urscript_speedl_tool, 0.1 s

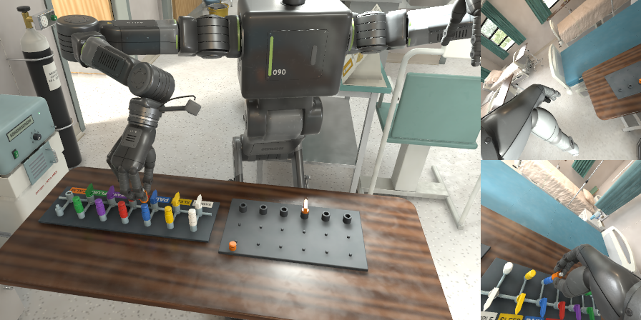R -200 502 604, 1 100 0, -37 0 -93, 7, tips 15 35 124, 24 57 125, 6 57 125, -10 41 57, -22 42 52. L 440 250 743, 0 100 0, -9 0 100, 96, tips 15 12 123, 21 -106 124, 4 -106 125, -13 -107 122, -28 -104 102. Base. Camera 1476, 0 57 82, 100 0 0

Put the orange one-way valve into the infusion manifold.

speedl(in_tool([-0.262, 0.060, 0.000, 0.00, 0.00, 0.00]), a=5) # right
rq_move(255) # right
set_thumb([-0.008, -0.009, 0.008]) # right
set_index([0.000, 0.000, 0.000]) # right
set_middle([0.000, 0.000, 0.000]) # right
set_ring([0.000, 0.000, 0.000]) # right
set_little([-0.006, 0.003, -0.010]) # right
speedl(in_tool([0.000, 0.000, 0.000, 0.00, 0.00, 0.00]), a=5) # left
rq_move(0) # left
set_thumb([0.000, 0.000, 0.000]) # left
set_index([0.000, 0.000, 0.000]) # left
set_middle([0.000, 0.000, 0.000]) # left
set_ring([0.000, 0.000, 0.000]) # left
set_little([0.000, 0.000, 0.000]) # left
set_base([0.000, 0.000, 0.00])
